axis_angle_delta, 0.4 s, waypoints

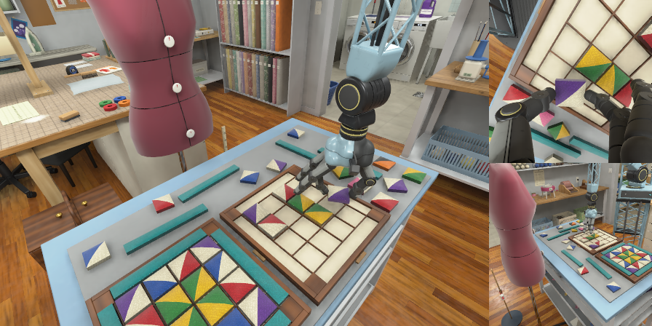R 389 -321 84, 1 0 -100, 100 -2 1, 52, tips 0 -40 176, 30 111 167, 0 36 178, -30 111 168. Base. Camera 499 240 563, 22 -78 -58, -97 -24 -5

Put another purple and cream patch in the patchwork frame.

position: 5.5 15.0 -0.3; rotation: 0.00 -0.02 -1.00 25.2; gripper: 3.7; thumb: 0.0 0.3 -0.1; index: 0.0 0.0 0.0; middle: 0.0 -0.4 -0.1; ring: 0.0 0.0 0.0
base: 0.0 0.0 0.0
